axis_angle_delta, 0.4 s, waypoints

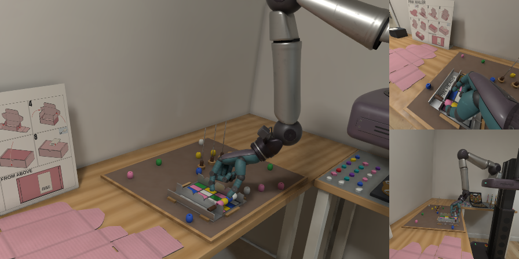R 412 209 70, -11 51 -85, 98 21 0, 23, tips 15 20 124, 15 73 126, 7 44 74, -10 40 66, -22 39 59. Base. Camera -160 971 593, 63 -69 -35, -71 -69 9

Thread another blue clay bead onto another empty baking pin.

position: 0.8 9.5 -1.0; rotation: -0.30 -0.13 0.95 25.3; gripper: 2.3; thumb: 0.0 0.0 0.0; index: 0.0 0.0 0.0; middle: 0.0 0.0 0.0; ring: 0.0 0.0 0.0; little: 0.1 0.0 0.0
base: 0.0 0.0 0.0
